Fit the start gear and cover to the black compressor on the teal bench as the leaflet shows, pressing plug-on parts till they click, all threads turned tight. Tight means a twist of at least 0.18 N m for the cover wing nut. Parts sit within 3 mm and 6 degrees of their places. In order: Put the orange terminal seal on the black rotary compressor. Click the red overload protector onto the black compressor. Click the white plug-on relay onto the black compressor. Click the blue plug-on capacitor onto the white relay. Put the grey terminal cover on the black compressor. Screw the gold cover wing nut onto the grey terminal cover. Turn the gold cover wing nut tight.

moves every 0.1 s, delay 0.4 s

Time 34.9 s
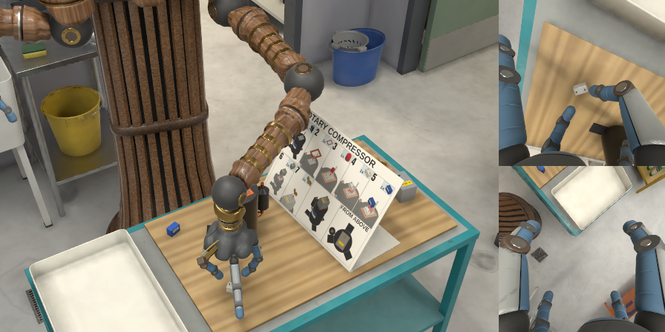C540 R326726551519596479420503440195t500390679i609500679m500609679r391500679e258697646 L483817518500600500401500486045t500533679i646500658m500468679r356500659e532729610

L501511500501523500500
L501514500501529500500
L501517500500527500500
L502517500500521500500
L502514501500512500500
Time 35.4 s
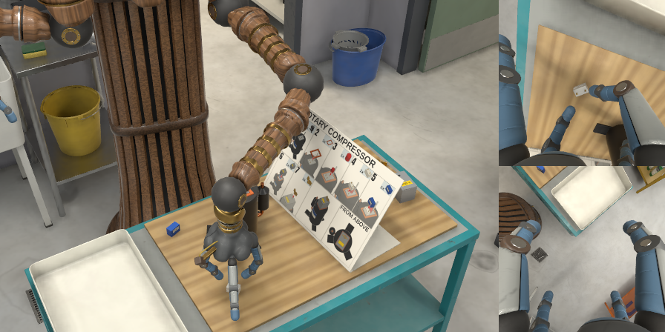C540 R326727551519596479420503440195t500390679i609500679m500609679r391500679e258697646 L483818518500600500400500497045t500533679i646500658m500468679r356500659e531730610

L501511501
L500506502
L500501502499500500500
hold
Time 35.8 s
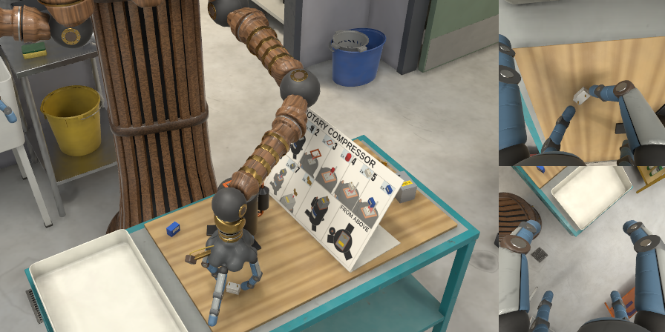C540 R326727551519596479420503440195t500390679i609500679m500609679r391500679e258697646 L483825517500600501407500536045t500533679i646500658m500468679r356500659e529734609

hold
hold
Lt500498500m500503500r498500498
Lt500492500m500509500
